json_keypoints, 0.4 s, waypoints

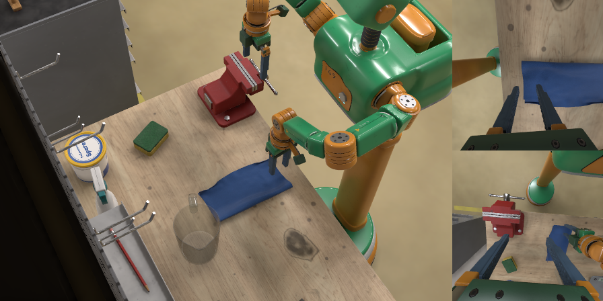R 284 -167 272, 0 0 -100, 0 100 0, 80. L 316 35 48, 0 0 -100, 99 11 0, 36. Camera 900 786 1602, -26 -47 -84, -87 49 0
{"right": {"points": [284.3, -167.4, 391.6, 284.1, -217.1, 271.4, 284.0, -117.1, 271.7]}, "left": {"points": [315.5, 35.0, 167.9, 343.9, 37.5, 48.0, 288.0, 31.6, 47.8]}}

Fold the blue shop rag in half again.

{"right": {"points": [284.5, -167.4, 391.5, 284.1, -217.1, 271.4, 284.2, -117.1, 271.6]}, "left": {"points": [313.7, 39.8, 160.6, 343.1, 38.9, 40.9, 286.9, 39.7, 40.3]}}
